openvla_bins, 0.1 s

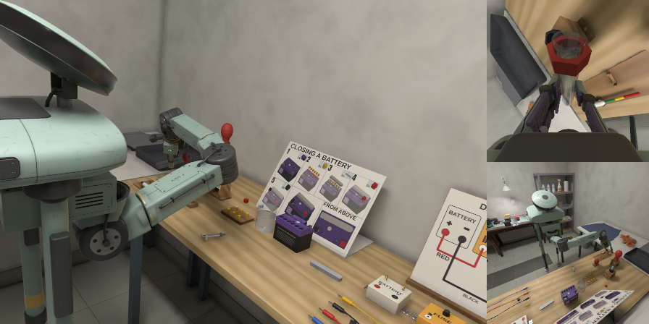R -290 -4 1508, -15 61 78, -5 78 -62, 24. Base. Camera 647, 13 -94 -32

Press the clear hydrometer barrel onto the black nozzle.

131 124 130 131 123 113 35 128 128 128
